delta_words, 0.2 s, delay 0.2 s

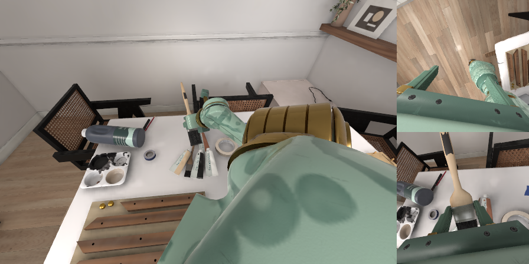R -26 443 488, -38 72 59, 90 12 43, 50. L -482 181 -313, 0 100 0, 47 0 88, 110. Base. Head -62 45. Camera 1362, 0 71 70, 100 0 0

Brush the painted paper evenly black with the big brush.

R right 102 down 7 near 2 tipnear 4 cw 5 tipright 2 close 10 L right 0 B500500500 E500500
